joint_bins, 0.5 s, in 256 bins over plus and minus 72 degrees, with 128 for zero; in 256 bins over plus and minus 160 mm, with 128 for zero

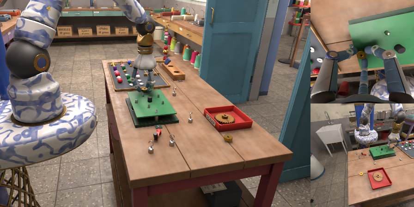R joints -47 29 -26 113 20 42 141, 438 187 910, 0 1 -100, -66 -75 0, 27, tips 0 -22 146, 19 4 144, -15 17 146. Torso joints 543. Base. Camera 219 -740 1300, 25 87 -44, 96 -27 2

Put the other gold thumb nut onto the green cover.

152 121 137 121 115 139 62 99 128 120 128 135 136 129 119 128 128 128 128 128 128
